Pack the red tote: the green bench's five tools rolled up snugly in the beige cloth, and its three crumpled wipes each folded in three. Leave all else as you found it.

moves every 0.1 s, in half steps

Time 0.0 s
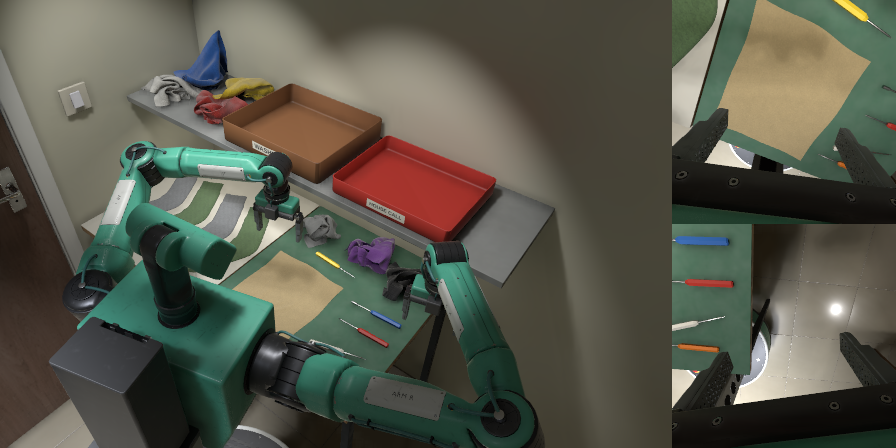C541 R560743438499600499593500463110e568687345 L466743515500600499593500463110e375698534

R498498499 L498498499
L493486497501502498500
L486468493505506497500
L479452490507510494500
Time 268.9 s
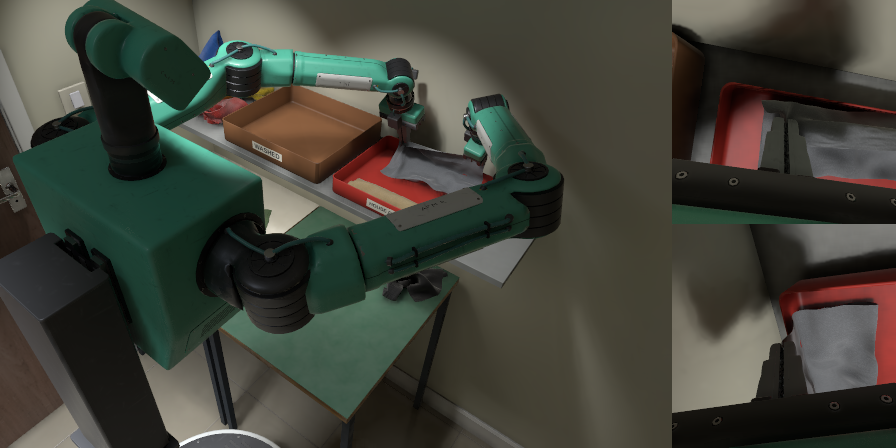C541 R595682520523587544444549433002e573620403 L550685550521594527579500439002e446623520

R478498474497500497500 L478500478
R478504476497500497500 L478504478
R480508476499500494500 L479508480
R480510478499500494500 L481512482
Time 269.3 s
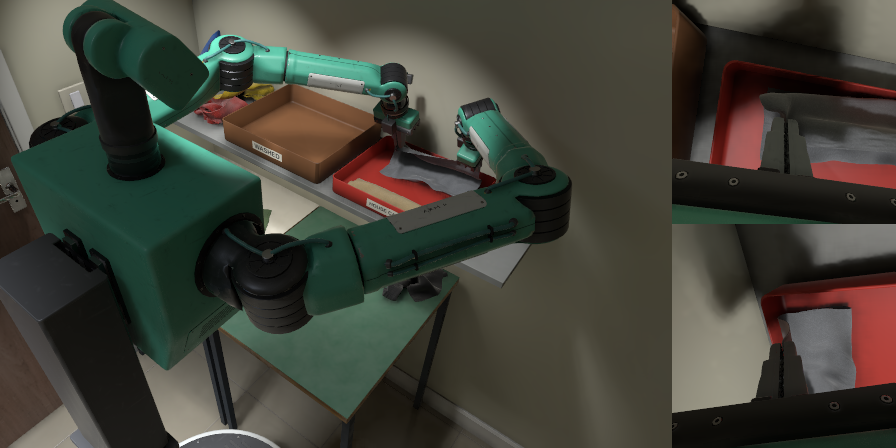C541 R591683515526587542445550432002e575618398 L547687545521594527579500439002e442621523

R480510478 L483512481
R482512477497502497500 L484514483
R483514479497502495500 L484514485
R484516483497500495500 L484516485
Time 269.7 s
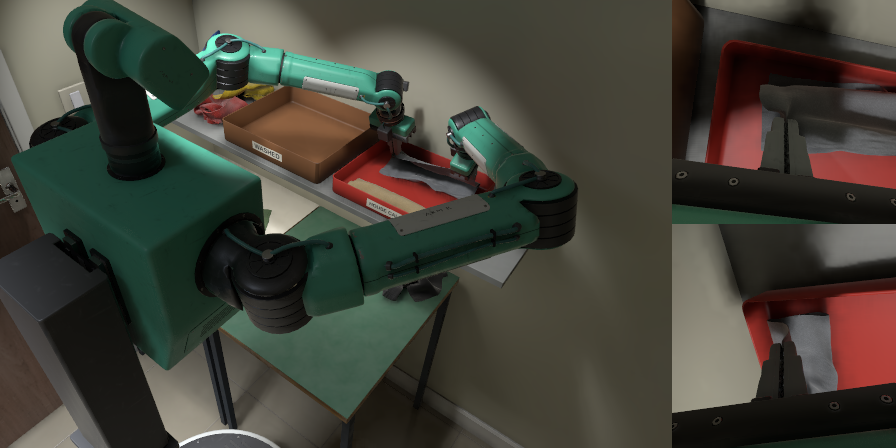C541 R588687510529587541446550432002e575618396 L544690542521594527579500439002e440622525

R484518485 L485516487
R487520487500500498500 L487516489
R489518488500500498500 L489516490
R491518490 L492516492
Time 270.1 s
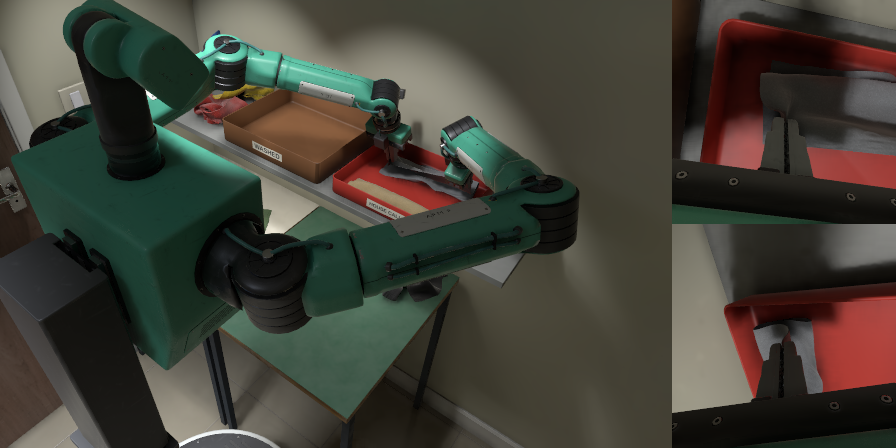C541 R585691507530586540447550431002e576620394 L542694539521594527579500439002e438623526

R492518492 L492514494
R492516494 L493512496
R493514496 L493510497
L493506497
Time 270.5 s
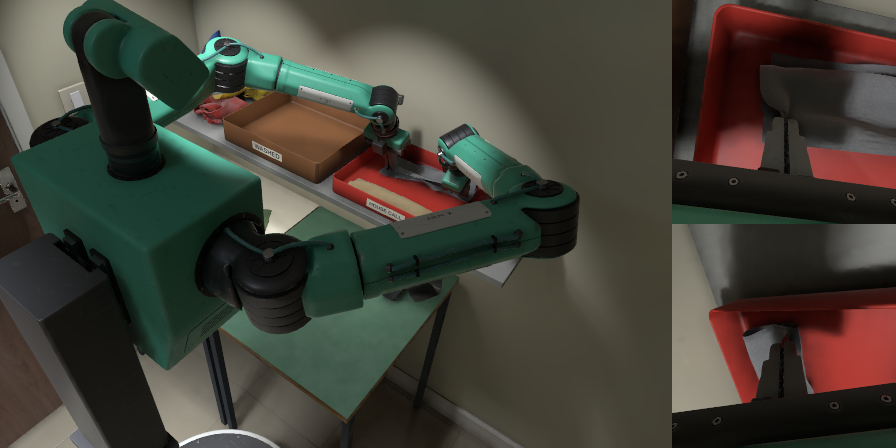C541 R584695506530587540447550431002e576621394 L541697538521594527579500439002e438624527

R496500499
hold
hold
R495500497 L496500499
R494504493 L493504497
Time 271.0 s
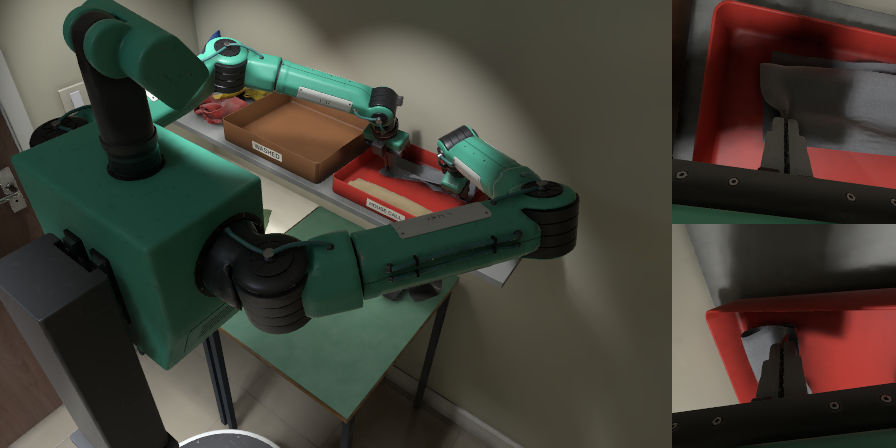C541 R584696506530586540447550431002e576622394 L541698538521594527579500439002e438624527

R492508492 L493506497
R491508490 L493506497
R491506490e499500504 L491506498
R492506492 L491506498
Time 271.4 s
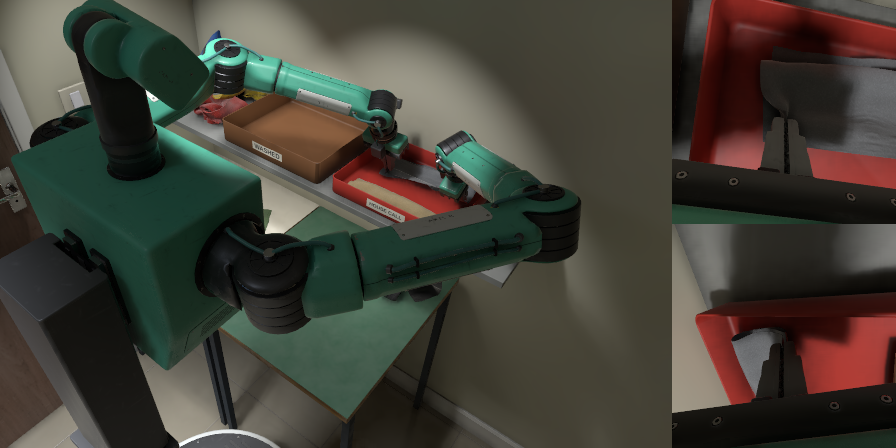C541 R583698504530586540447550431002e577622392 L541700538521594527579500439002e438625527

hold
L496500499
hold
hold
